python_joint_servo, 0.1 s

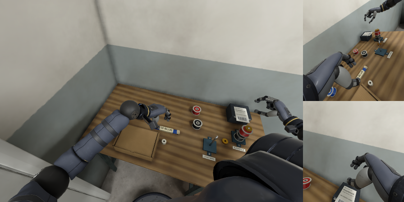R joints -38 49 37 51 -11 51 88, 294 -740 226, 74 12 -66, 64 -42 64, 36, tips 15 21 124, 24 73 126, 6 72 126, -10 40 66, -21 39 60. L joints 43 0 -67 85 52 -56 0, 410 -221 234, -15 -20 -97, -33 93 -14, 43, tips 15 -18 124, 24 -76 125, 6 -76 125, -9 -41 67, -22 -39 59. Torso joints 895. Base. Head -24 50. Camera 120 -34 802, 59 -26 -77, -41 -91 0
right.servo_j([-0.655, 0.853, 0.652, 0.895, -0.195, 0.884, 1.527])
right.gripper.move(0.036)
right.move_thumb(0.015, 0.021, 0.124)
right.move_index(0.024, 0.073, 0.126)
right.move_middle(0.006, 0.072, 0.126)
right.move_ring(-0.010, 0.040, 0.066)
right.move_little(-0.021, 0.039, 0.060)
left.servo_j([0.744, -0.005, -1.170, 1.480, 0.903, -0.984, -0.003])
left.gripper.move(0.043)
left.move_thumb(0.015, -0.018, 0.124)
left.move_index(0.024, -0.076, 0.125)
left.move_middle(0.006, -0.076, 0.125)
left.move_ring(-0.009, -0.041, 0.067)
left.move_little(-0.022, -0.039, 0.059)
torso.move(0.895)
base.move(0.000, 0.000, 0.000)
head.move(-0.420, 0.872)

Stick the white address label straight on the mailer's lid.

right.servo_j([-0.659, 0.851, 0.654, 0.905, -0.195, 0.876, 1.527])
right.move_thumb(0.015, 0.021, 0.125)
right.move_middle(0.006, 0.072, 0.125)
right.move_little(-0.021, 0.038, 0.059)
left.servo_j([0.744, -0.004, -1.169, 1.478, 0.906, -0.982, -0.007])
left.move_thumb(0.015, -0.018, 0.125)
left.move_index(0.023, -0.075, 0.126)
base.move(0.000, 0.000, -0.066)
